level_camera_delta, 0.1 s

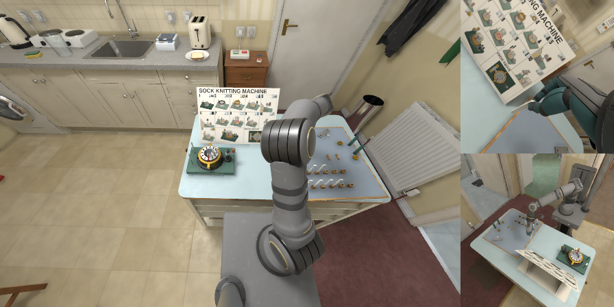R 268 510 526, 1 100 -1, -21 1 98, 0, tips 13 34 104, 14 45 106, 6 38 53. Base. Camera 697, 0 81 58, 100 0 0

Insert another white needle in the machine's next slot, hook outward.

R417499512501494501500t501508497i501492496 B500500500
